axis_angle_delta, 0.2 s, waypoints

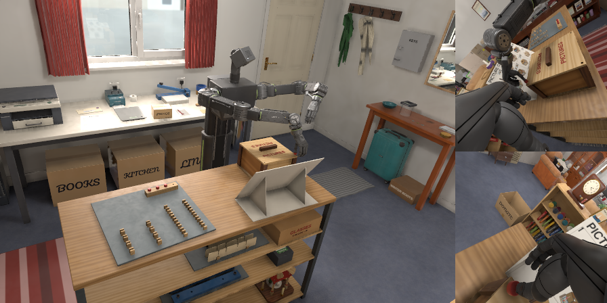R 614 128 193, -14 -4 -99, 96 24 -14, 28, tips 12 18 105, 17 59 106, 4 58 105, -10 59 102, -23 61 92. L 432 338 299, 0 0 -100, -52 85 0, 81, tips 13 10 103, 18 -89 104, 3 -90 105, -11 -90 102, -24 -88 86. Base. Camera 1796 -1124 1079, -73 48 -48, 50 86 9

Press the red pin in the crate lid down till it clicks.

right position: 0.2 0.1 -1.1; rotation: -0.35 -0.91 -0.23 0.3; gripper: 1.7; thumb: 0.1 0.3 0.0; index: 0.0 0.0 0.0; middle: 0.0 -0.1 0.1; ring: 0.0 0.0 0.0; little: 0.0 0.0 0.0
left position: 0.1 0.0 -0.1; rotation: -0.49 0.87 0.04 0.1
base: 0.0 0.0 0.0
